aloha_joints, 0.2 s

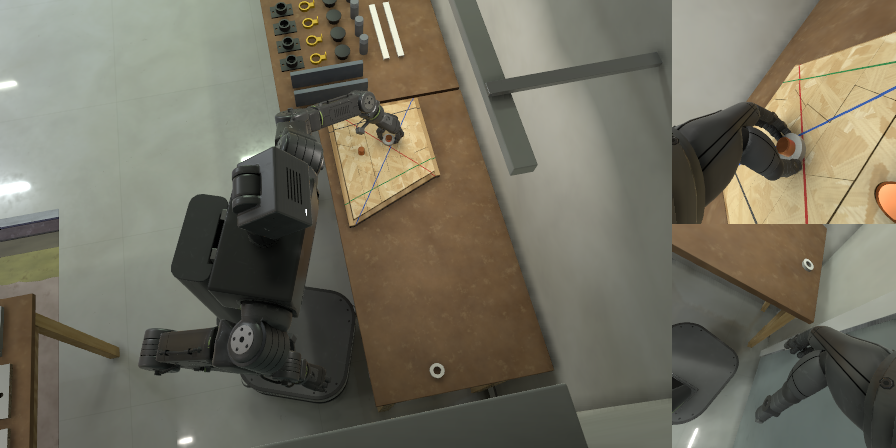R joints -60 4 -2 136 -1 -58 5, 129 -196 92, -32 0 -95, 95 0 -32, 81, tips 13 -10 103, 18 89 104, 3 90 105, -11 90 102, -24 88 86. L joints -25 40 31 60 89 -45 -69, 258 609 40, 1 0 -100, -100 0 -1, 33, tips 13 -16 104, 20 -61 105, 5 -62 105, -9 -35 47, -18 -35 43. Torso joints 928. Base. Camera 276 -358 1645, -8 37 -93, 99 16 -3
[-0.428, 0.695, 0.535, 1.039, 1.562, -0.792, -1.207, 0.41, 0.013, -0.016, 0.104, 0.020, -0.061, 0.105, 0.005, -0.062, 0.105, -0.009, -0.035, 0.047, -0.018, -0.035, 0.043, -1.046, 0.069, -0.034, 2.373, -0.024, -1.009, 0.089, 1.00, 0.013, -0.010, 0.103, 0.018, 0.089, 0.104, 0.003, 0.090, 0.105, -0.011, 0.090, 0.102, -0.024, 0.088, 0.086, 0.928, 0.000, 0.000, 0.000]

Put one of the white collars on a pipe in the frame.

[-0.426, 0.694, 0.534, 1.036, 1.562, -0.791, -1.210, 0.24, 0.013, -0.018, 0.104, 0.020, -0.060, 0.105, 0.005, -0.061, 0.105, -0.009, -0.035, 0.047, -0.018, -0.034, 0.043, -1.046, 0.069, -0.034, 2.373, -0.024, -1.009, 0.089, 1.00, 0.013, -0.010, 0.103, 0.018, 0.089, 0.104, 0.003, 0.090, 0.105, -0.011, 0.090, 0.102, -0.024, 0.088, 0.086, 0.928, 0.000, 0.000, 0.000]
